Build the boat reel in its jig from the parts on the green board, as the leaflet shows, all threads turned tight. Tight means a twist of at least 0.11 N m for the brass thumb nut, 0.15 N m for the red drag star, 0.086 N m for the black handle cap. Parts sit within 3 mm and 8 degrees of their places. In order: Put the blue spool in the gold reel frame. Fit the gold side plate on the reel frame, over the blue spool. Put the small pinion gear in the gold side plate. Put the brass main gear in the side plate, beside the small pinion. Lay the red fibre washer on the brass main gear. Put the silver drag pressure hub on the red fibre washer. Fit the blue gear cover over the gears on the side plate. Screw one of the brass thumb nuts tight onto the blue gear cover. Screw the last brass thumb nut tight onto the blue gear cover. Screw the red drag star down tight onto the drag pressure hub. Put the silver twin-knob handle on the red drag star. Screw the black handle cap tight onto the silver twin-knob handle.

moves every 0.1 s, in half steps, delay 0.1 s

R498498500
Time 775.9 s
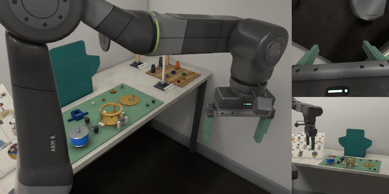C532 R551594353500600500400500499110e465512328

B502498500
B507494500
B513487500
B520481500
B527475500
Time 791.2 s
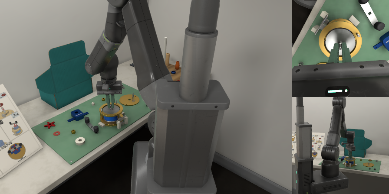C532 R460658479500600500400500493008e485522435

R502500498500500500510
R502500498500500500508
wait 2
R502494500
R502478500
R503462504500506502500
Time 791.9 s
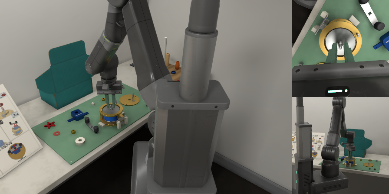C532 R460657479500600500400500493016e485522435

R512460518500528502500
R522466535500552500500
R531480546500572500500
R536490553500582500517
R535496557500586500500
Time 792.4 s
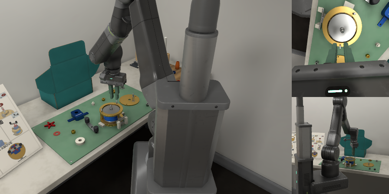C532 R465649487500600500406500534016e491519434

R535500557500586500500
R536504555500584500500
R536506555500584500500
R536508555500586498500
R536510555500586498500
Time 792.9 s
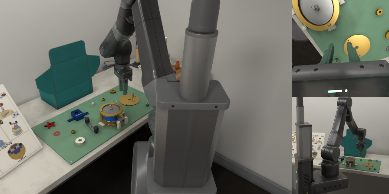C532 R474650502499600499458500591033e494522443

R534512554502586500500
R534516554502584500500
R534520552502582500500
R531524546500572500500
R521526529500546500500
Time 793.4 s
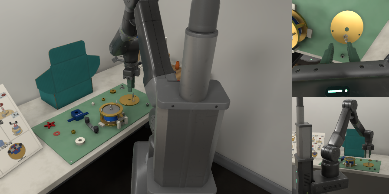C532 R483655517500600500533500594033e495527454

R508522513500522500500
R502510502
hold
R502500496502500498500
hold
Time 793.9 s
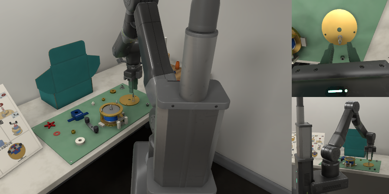C532 R485659520500600500548501588033e495530460

R500498498500500500500
hold
hold
R500508498
R500520498
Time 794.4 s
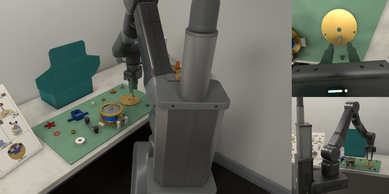C532 R485659520500600500548500588033e495530460

R500534498
R500542496
R500546496
R500542498
R500530500
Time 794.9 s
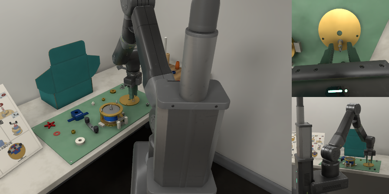C532 R484669520500600500548500588033e492535465

R500518498
hold
hold
R502498498500500500468
hold
hold
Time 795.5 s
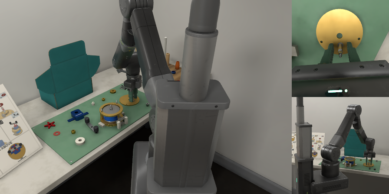C532 R484673520500600500548500588033e491538468

hold
hold
hold
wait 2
R500478498500498500500
R498454496500492500500
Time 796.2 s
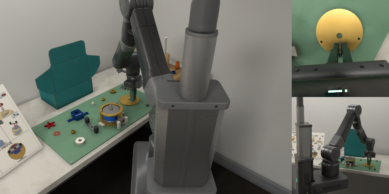C532 R484673520500600500548500588009e491538468

R490428485502468502500
R481418472502442502500
R476426465500426500500
R472444462500418500500
R470458462500414500500
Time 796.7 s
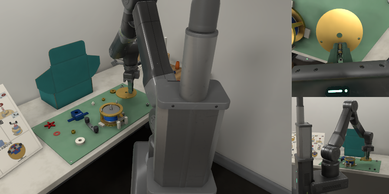C532 R481656515500600500512500599009e494528455

R471466460500412500500
R473472460500412500500
R473476460500412500500
R473480460500412500500
R471484460498414500500
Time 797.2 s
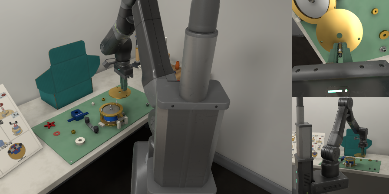C532 R473648505500600501437500577009e494522444

R471488460498414500500
R471490460500412500500
R473492460500412502500
R473494460500412502500
R473498460500412500500
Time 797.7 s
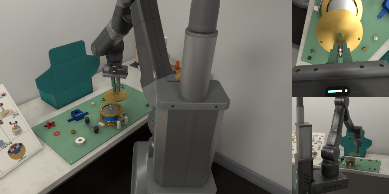C532 R465645494500600500400500508009e493520437

R471500460500412500500
R470506462498414500500
R474514465498418500500
R483520474500442500500
R492522485500470500500
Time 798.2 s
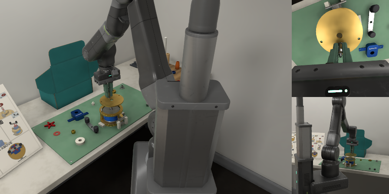C532 R457647485500600500425500434009e489519432

R499514494
hold
hold
hold
R502498500
hold
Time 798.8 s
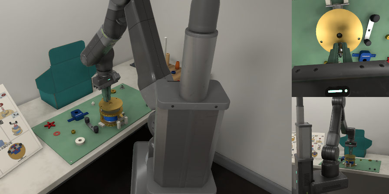C532 R455650483500600500434500425009e487520433

R502502500500498500500
R502504500
R502508498
R502508498
R500510498
R502510500
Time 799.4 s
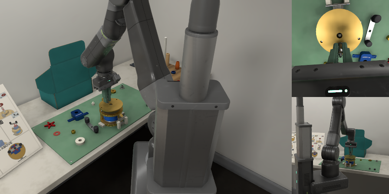C532 R456652483500600500435500424009e486521434

R502510498
R502508498
R502508498
R502510500
R502510500
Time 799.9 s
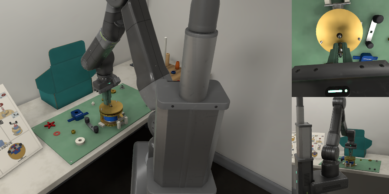C532 R455655483500600500435500424009e484522436

R502506498
hold
hold
R502500500500500500510
R502500500500500500509
hold
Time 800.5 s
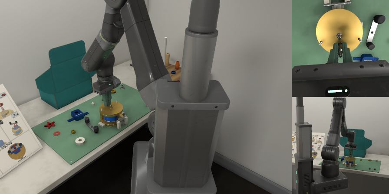C532 R456657483500600500435500424009e483523436

hold
hold
hold
R500492498
R500474498
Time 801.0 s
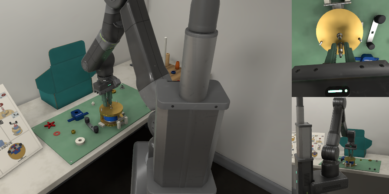C532 R456657483500600500435500424018e483523437

R502452498
R502434498
R508432501
R521454509
R540480521500500500514
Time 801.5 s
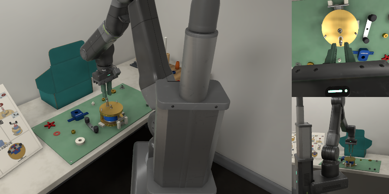C532 R456643483500600500435500424018e491518430

R564508536
R583524546
R591536549
R591540549
R589544547
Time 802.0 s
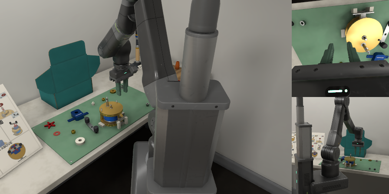C532 R473647493500600500435500424032e496518436

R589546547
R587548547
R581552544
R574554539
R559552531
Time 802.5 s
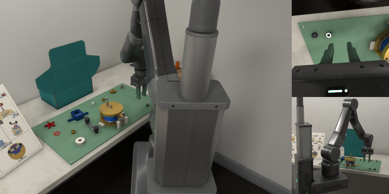C532 R497661506499600500435499424032e501525453

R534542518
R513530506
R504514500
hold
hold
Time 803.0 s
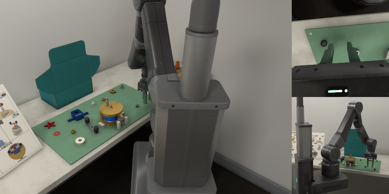C532 R504670510500600500435500424032e502531463

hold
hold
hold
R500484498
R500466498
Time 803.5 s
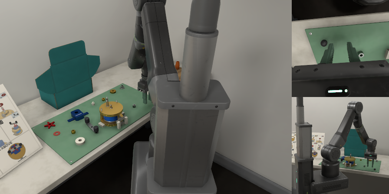C532 R504669510500600500435500424032e502531463

R500440498
R500424498
R502420498
R502432498
R500452498
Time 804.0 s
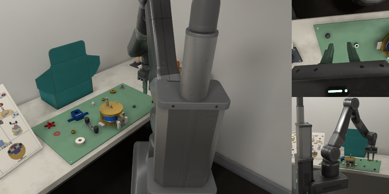C532 R504652510500600500435500424032e506523452

R500470498
R500486498
hold
hold
R485512494
R467526490
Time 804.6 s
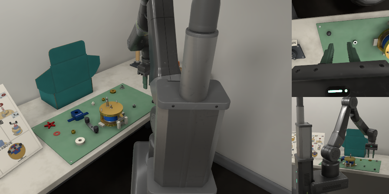C532 R504647510500600500435500424032e508521447

R445548487
R433564484
R435572484
R449570488
R471556492
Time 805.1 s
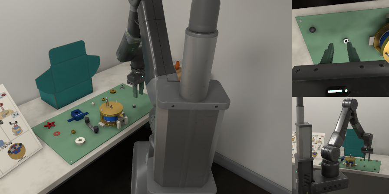C532 R490660507500600500435500424032e497526454

R489536495
R498516496
hold
hold
hold
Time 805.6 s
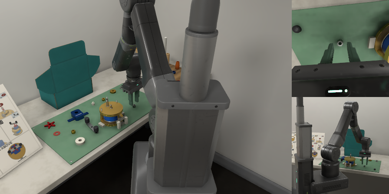C532 R486669506500600500435500424032e492531459

hold
R502504498
R502512498
R502522500
R502526500
R502520498
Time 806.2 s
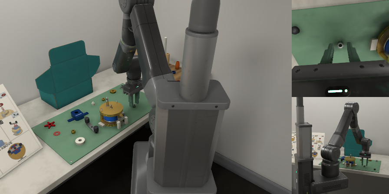C532 R486673506500600500435500424032e491533461

R502510498
R500504498
hold
hold
R502498498500498502474
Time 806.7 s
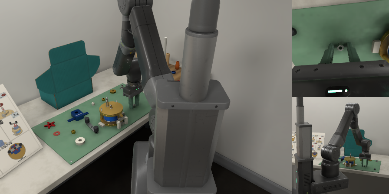C532 R486675506500600500435500424032e490535463

hold
hold
hold
hold
hold
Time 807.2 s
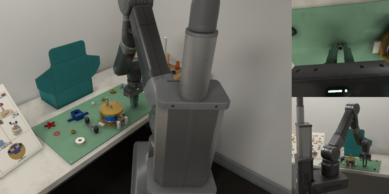C532 R486675506499600500435499424014e491535463

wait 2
R500482498
R499464494
R488440484
R475428471
R463426457
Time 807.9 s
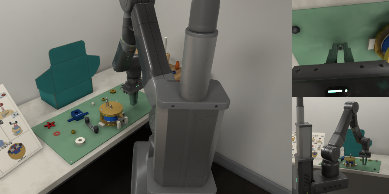C532 R485668505499600500435499424014e492530458

R454434448500502500500
R447444441
R441454436500500500500
R439464434
R441474436
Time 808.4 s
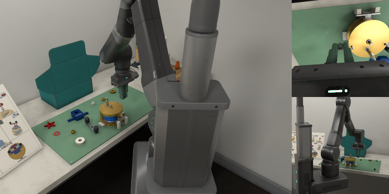C532 R472652491500600501435500424014e493520438

R450490446
R463504457
R479514475
R491518491
R500514498
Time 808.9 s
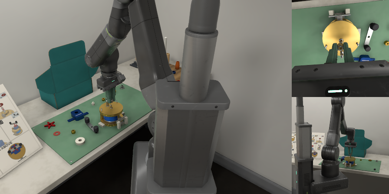C532 R461650479500600500435500424014e490518430

hold
hold
hold
R500500500
R500504500
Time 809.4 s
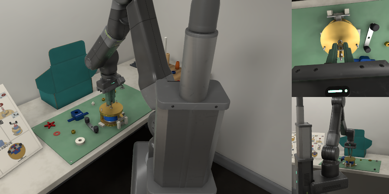C532 R460652478500600500435500424014e489519431

R502508500
R502510500
R502510500
R502510500
R502510498
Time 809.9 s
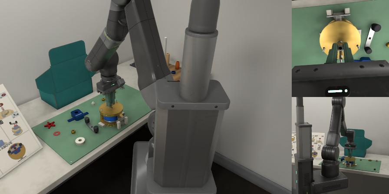C532 R460655479500600500435500424014e487520433

R502510498
R500510498
R500510500
R502506500
hold
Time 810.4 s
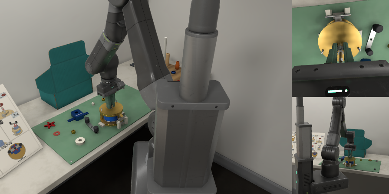C532 R460658479500600500435500424014e485521434

R502500498
hold
R502500498500500500510
R502500498500500500509
hold
hold
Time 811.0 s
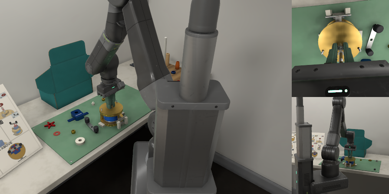C532 R460658479500600500435500424015e485521435

R502496500
R502480500
R502462500
R502444500
R502432504
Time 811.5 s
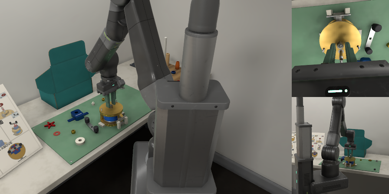C532 R460654479500600500435500424023e488520432

R499442522
R496462546500500500527
R493486574
R491506594
R490520602
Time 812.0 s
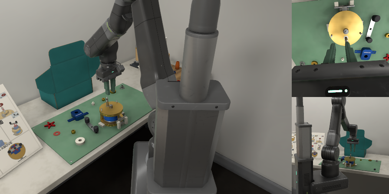C532 R459642488499600500435500424023e493518432

R492528600
R492532596
R492536596
R490540596
R491544592
